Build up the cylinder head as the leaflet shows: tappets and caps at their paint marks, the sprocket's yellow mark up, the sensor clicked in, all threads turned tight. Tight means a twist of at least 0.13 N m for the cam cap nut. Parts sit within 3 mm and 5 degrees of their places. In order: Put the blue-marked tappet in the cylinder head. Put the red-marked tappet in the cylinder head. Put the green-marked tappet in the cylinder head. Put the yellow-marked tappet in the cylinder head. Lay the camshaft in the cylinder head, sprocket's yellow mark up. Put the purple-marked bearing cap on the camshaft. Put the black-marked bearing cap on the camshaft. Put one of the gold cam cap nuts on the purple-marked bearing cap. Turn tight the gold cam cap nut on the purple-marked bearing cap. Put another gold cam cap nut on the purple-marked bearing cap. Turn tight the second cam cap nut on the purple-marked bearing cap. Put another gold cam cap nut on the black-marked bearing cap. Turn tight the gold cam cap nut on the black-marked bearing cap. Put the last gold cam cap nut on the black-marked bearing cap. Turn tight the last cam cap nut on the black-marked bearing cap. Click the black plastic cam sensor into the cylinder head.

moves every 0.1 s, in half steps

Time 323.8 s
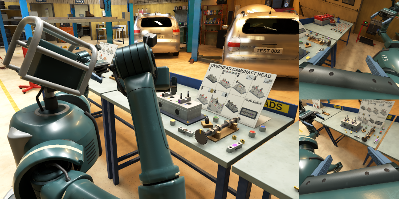C520 R500548392514553583599491489110e503582308 L457563485573531439436500423110e404617538

hold
R500498500 L500498500
R500490500e500490500 L500490500e500490500
R500478500e500478500 L500480500e500480500
R500470500e499468498 L500470500e500470500
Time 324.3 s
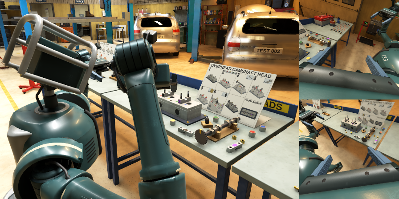C520 R500545392514553583599491489110e503579308 L457560485573531439436500423110e404615538

R500462500e500462500 L500462500e500462500
R500452500e502454504 L500452500e499452503
R500450500e502454505 L500450500e497450503
R500458500e501458502 L500456500e498456501
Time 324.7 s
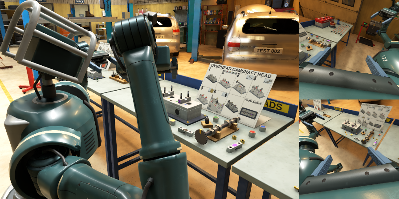C520 R500535392514553583599491489110e504570308 L457551485573531439436500423110e403605539

R500460500e500458500 L500458500e500458500
R500458500e500458500 L500458500e500460500
R500458500e500458500 L500458500e500458500
R500458500e500458500 L500458500e500458500
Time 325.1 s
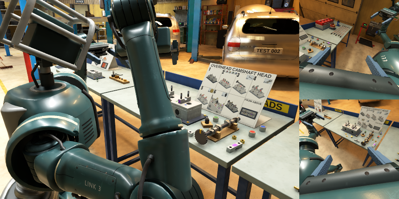C520 R500526392514553583599491489110e504561308 L457541485573531439436500423110e403596539

R500460500e499460498 L500460500e500460500
R500462500e499462498 L500462500e502464499
R500460500e500460500 L500460500e500462500
R500460500e500460500 L500462500e500462500
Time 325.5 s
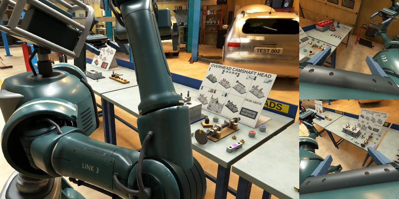C520 R500517392514553583599491489110e504552308 L457532485573531439436500423110e403587539

R500462500e500462500 L500464500e500464500
R500464500e500464500 L500464500e500464500
R500462500e500462500 L500462500e500460500
R500464500e500464500 L500462500e500462500
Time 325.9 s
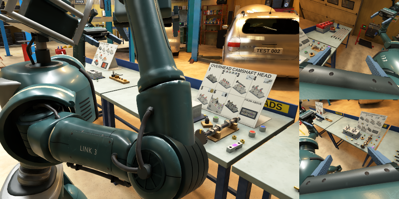C520 R500510392514553583599491489110e504544308 L457525485573531439436500423110e403579539

R500464500e500464500 L500462500e500462500
R500464500e500462500 L500462500e500464500
R500460500e500460500 L500462500e500462500
R500464500e499464498 L500464500e502466499
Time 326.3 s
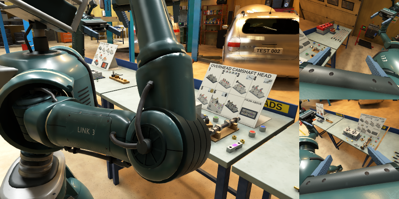C520 R500501392514553583599491489110e504535308 L457516485573531439436500423110e403570539

R500462500e500462500 L500462500e502462499
R500460500e500460500 L500460500e500460500
R500464500e499464498 L500466500e501466497
R500474500e497470493 L500474500e504476494
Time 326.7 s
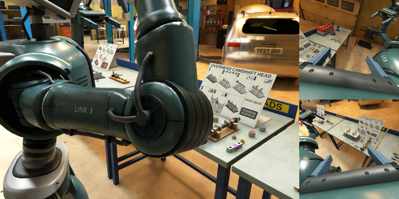C520 R500493392514553583599491489110e504527308 L457509485573531439436500423110e403562538

R500484500e498482495 L500484500
hold
hold
hold
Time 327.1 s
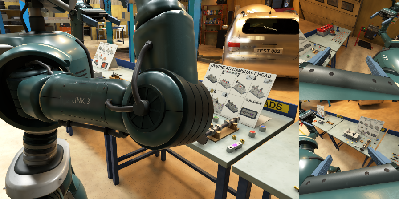C520 R500491392514553583599491489110e503525307 L457506485573531439436500423110e404561538

hold
B500500501
B503501506
B508502516
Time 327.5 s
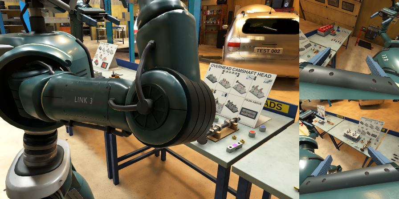C520 R500491393514553584599491490110e504525308 L457506485573531440436500423110e403561538

B514503527
B518505538
L503500501 B523507548
B527508556
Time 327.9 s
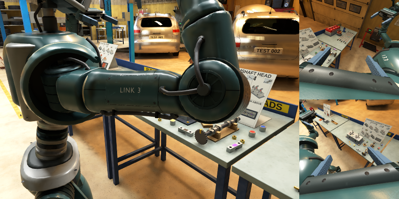C520 R509491409503553585600491502110e521525323 L454506495581531450447500415110e396560540

B531509563
B533510569
B535511574
B537512578
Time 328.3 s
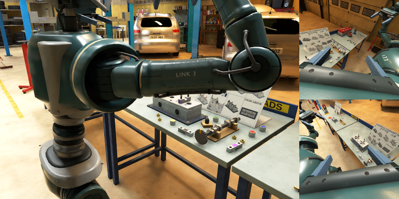C520 R519491437485553583597491524110e548525354 L448506510590531468466500406110e381560541

B537512579
B537512579
B537511577
B536511575
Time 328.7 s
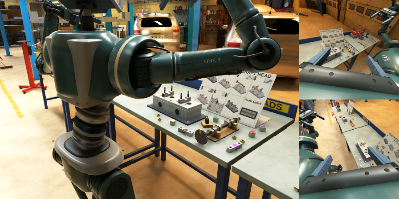C520 R523491471465553577588491546110e571525397 L436506525595531490489500401110e364560539

B533510570
B531510564
B527508557
B523507549
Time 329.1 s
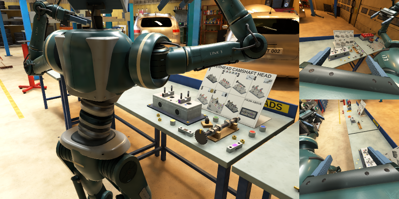C520 R521491495453553570579491560110e581525436 L426506533595531506506500400110e351560535

B519505540
B514504530
B509502519
hold
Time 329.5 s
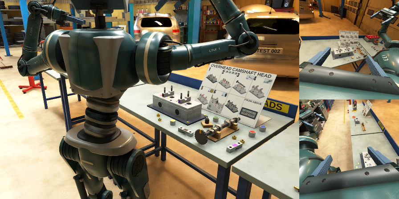C520 R517491509446554565573491568110e584525455 L419506537594531515516500401110e345560531

hold
hold
hold
hold
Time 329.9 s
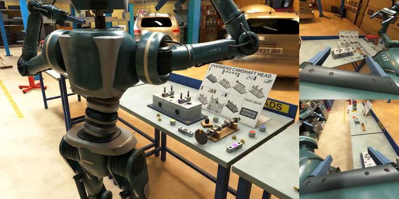C520 R518491508446553565573491567110e584525455 L420506537594531515516500401110e345560531

hold
hold
R517518499497504499460
R537538499496508500460
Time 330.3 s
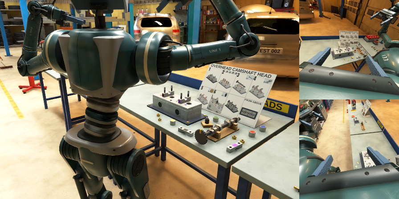C520 R519492508447554566574491567106e584526454 L420506537594531515516500401110e345560531

R557558496494514501460
R572574494491516500460
R578580493488518499460
R576580494488518499500
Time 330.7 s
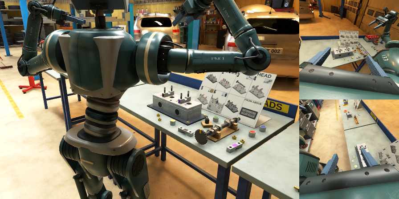C520 R536509507456559568582496557066e586536435 L420506537594531515516500401110e345560531

R570574495489518500500
R564570495491516500500
R566570495491516500500e445424358
R574576493489518500500e437414384
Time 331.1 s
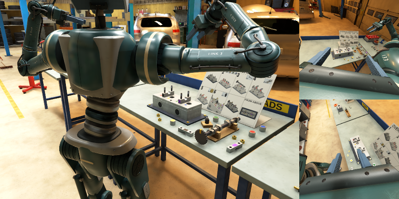C520 R550525506465564569589499546048e578529407 L420506537594531515516500401110e345560531

R580578492491520500500
R583582493490520498500
R581582494488520499500e477470478
R580580492489518500500
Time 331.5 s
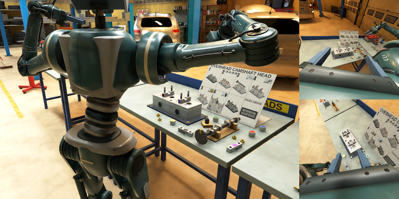C520 R568543505475569568594502533048e569519395 L420506537594531515516500401110e345560531

R577580491490518498500
R578580493490520498500
R578580493488520499500
R578580493488518499500
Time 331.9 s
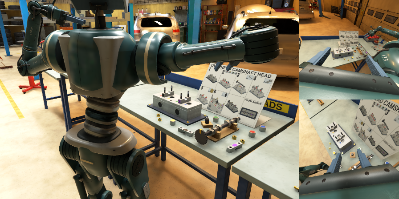C520 R585560503485574565598503520048e570518396 L420506537594531515516500401110e345560531

R578582493490518498500
R578582493490520498500
R577580491488520499500
R577580491488518499500
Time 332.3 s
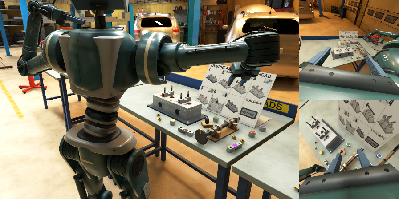C520 R602578502494580560600504506048e574521400 L420506537594531515516500401110e345560531

R580580492490518498500
R580580492490520498500
R578578493490520498500
R578578493490518498500
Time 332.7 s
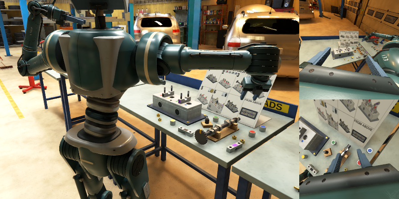C520 R619596500502584555600503491048e578530407 L420506537594531515516500401110e345560531

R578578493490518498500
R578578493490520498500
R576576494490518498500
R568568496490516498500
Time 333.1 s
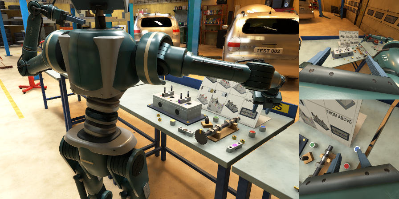C520 R634611498509587548598501479048e582544416 L420506537594531515516500401110e345560531

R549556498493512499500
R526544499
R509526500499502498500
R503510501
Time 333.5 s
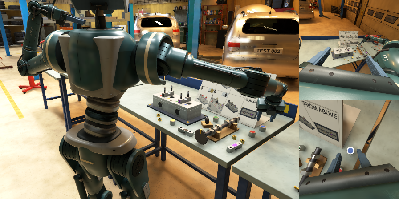C520 R641621498511589545597500474048e582552423 L420506537594531515516500401110e345560531

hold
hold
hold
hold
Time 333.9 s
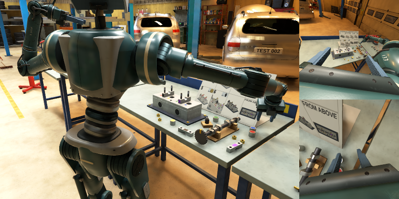C520 R641622498512589544597500474048e582552423 L420506537594531515516500401110e345560531

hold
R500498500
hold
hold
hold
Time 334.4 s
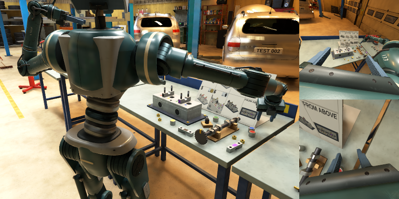C520 R641621498512589545597500474048e582552423 L420506537594531515516500401110e345560531

R493498499500508500500
R486498498500516500500
R479498496499524503500
R473496494499532503500
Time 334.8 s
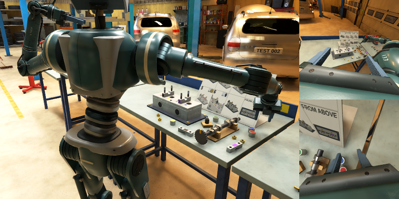C520 R638621497516589543593500464048e582549420 L420506537594531515516500401110e345560531

R471494493498534501500
R469494494500534500500
R469496494501534502500
R471494493499536503500
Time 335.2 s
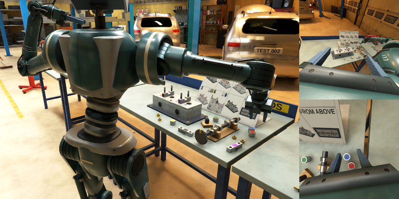C520 R631619496528589536579500439048e581544415 L420506537594531515516500401110e345560531

R471494493499536503500
R472494495499534503500
R473498494499532503500
R479502496498528501500
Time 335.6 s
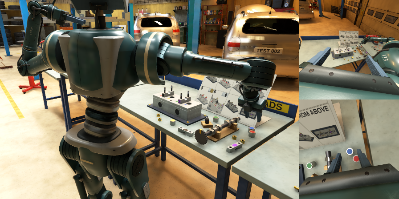C520 R626618495534590529563501423048e581542414 L420506537594531515516500401110e345560531

R486514498498518501500
R493522499
R497518499500502500500
hold
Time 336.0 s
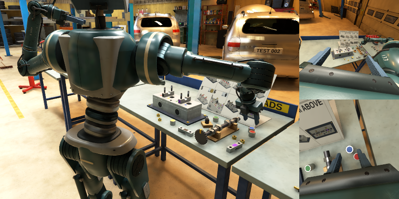C520 R624622495536590525557500418048e581544415 L420506537594531515516500401110e345560531

hold
hold
R509514505
R516530510
R519540513
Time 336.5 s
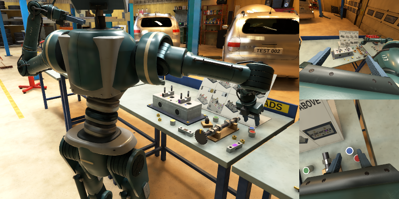C520 R625625496536590525557500418048e581546417 L420506537594531515516500401110e345560531

R516540510e502526523
R510534507e501516517
R503526503
R500516500
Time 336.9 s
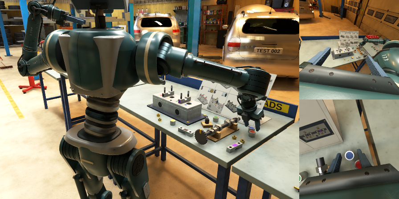C520 R628632497536590525557500418048e581551420 L420506537594531515516500401110e345560531

hold
hold
R500498500500500500469
hold
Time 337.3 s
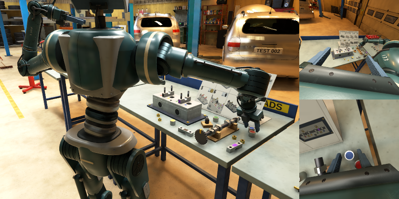C520 R627633497536590525557500418046e581551421 L420506537594531515516500401110e345560531

hold
R500500500
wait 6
R500502500
hold
hold
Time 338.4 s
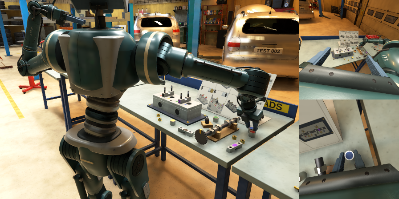C520 R627633497536590525557500418028e581551421 L420506537594531515516500401110e345560531

R498480501500498500500
R491454504500496500500
R471432518500490500500
R446424531500482500500
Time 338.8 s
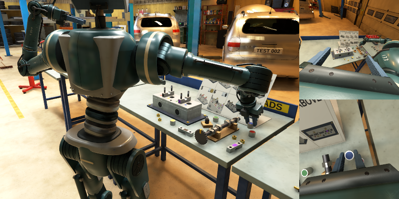C520 R625624499535590526560500420028e582547418 L420506537594531515516500401110e345560531

R434424539500476500500
R429428541501472502500
R424432541501472502500
R420436541500470500500
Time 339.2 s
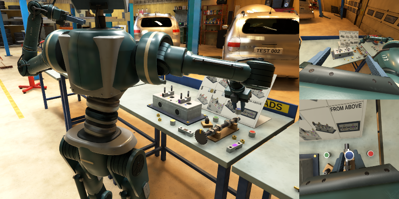C520 R609608508529590533574500433028e582543417 L420506537594531515516500401110e345560531

R416440542500470500500
R414444543500468500500
R411450542500466500500
R412454544500464500500
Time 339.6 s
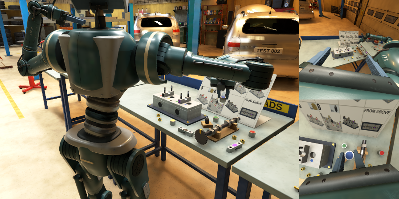C520 R591596517521590539588500453028e583544420 L420506537594531515516500401110e345560531

R415460545500464500500
R417468544501464502500
R422478542501464502500e504518549
R429484541500462500500e503516551
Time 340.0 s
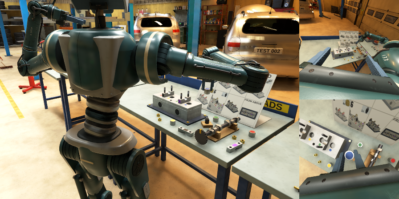C520 R575589525511590543597500475028e584549430 L420506537594531515516500401110e345560531

R436490542500462500500
R443496543500464500500
R450500545500464500500
R459504545500464500500
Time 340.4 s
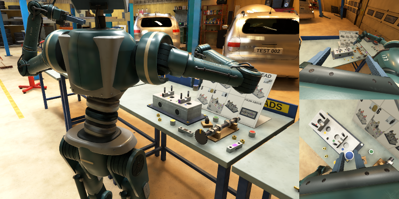C520 R560588536497590543600500506028e583554441 L420506537594531515516500401110e345560531

R470508540503468501500
R479510536503472501500
R488508527500478500500
R493506519500486500500
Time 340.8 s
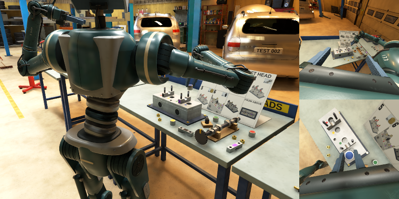C520 R554590544488590542596500528028e582557450 L420506537594531515516500401110e345560531

R498502510500494500500
hold
hold
hold
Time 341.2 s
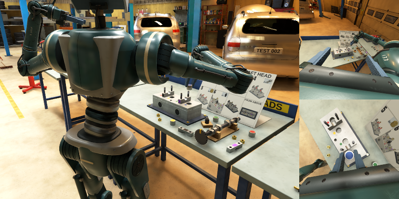C520 R554590545486590542595500530028e582557451 L420506537594531515516500401110e345560531

R503522501
R506544504
R504562505
R504566505
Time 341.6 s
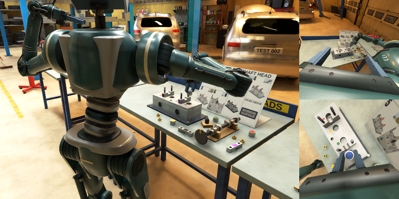C520 R555600546486590542595500530028e581560450 L420506537594531515516500401110e345560531

R503554503502500499500
R500536500
R499518498
R500506500
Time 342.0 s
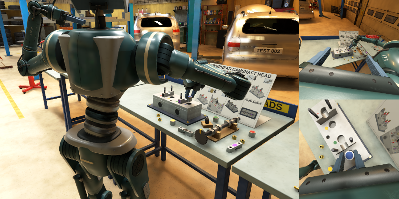C520 R555607546487590542595500530028e580563449 L420506537594531515516500401110e345560531

hold
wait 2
R498502501
R498508501
R500512500
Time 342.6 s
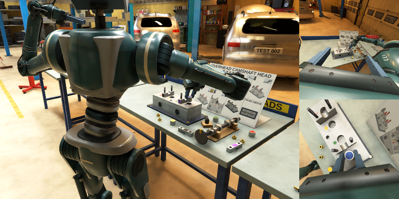C520 R555608546487590542595500530028e580563449 L420506537594531515516500401110e345560531

R500512500
R500510500
R500510500
R500512500
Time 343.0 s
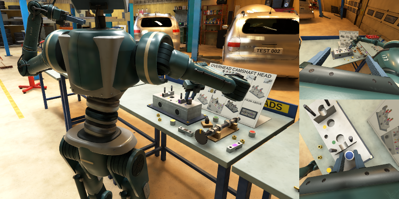C520 R555611546487590542595500530028e579564449 L420506537594531515516500401110e345560531

R498512501497500499500
R498510501
R500510500500500500500
R500512500
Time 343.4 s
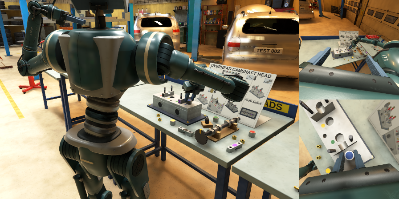C520 R555613546487590541595500530028e579565450 L420506537594531515516500401110e345560531

R500512500
R500510500
R500508500
hold
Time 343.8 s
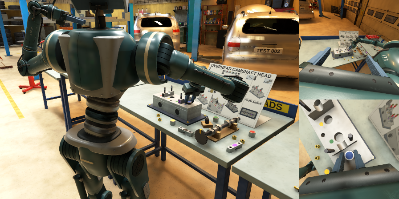C520 R555616546487590541595500530028e579566450 L420506537594531515516500401110e345560531

hold
R500498500500500500510
R500500500500500500507
hold
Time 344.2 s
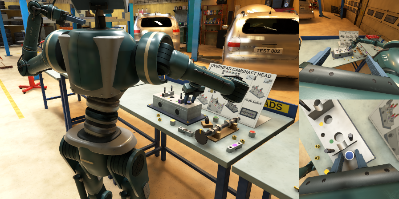C520 R555615546487590541595500530036e579566450 L420506537594531515516500401110e345560531

hold
hold
R500484500
R500462500500500500512
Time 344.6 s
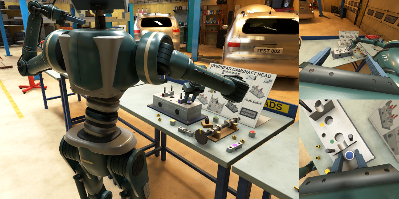C520 R555614546487590541595500530035e579566450 L420506537594531515516500401110e345560531

R511444491500506500500
R527438477498516501500
R541454464498526501500
R552488455498532501500
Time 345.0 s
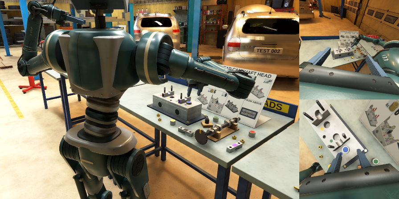C520 R562603540493590542599500516047e581560445 L420506537594531515516500401110e345560531

R557510450496536502500
R557516450496536502500
R558516450498536501500
R558516450498536501500
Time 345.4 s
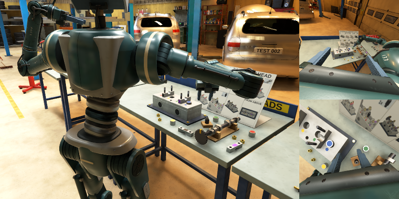C520 R574606529503591541599501489047e583556433 L420506537594531515516500401110e345560531

R558516450496536502500
R557516450496536502500
R556518449496536502500
R558516448498536501500
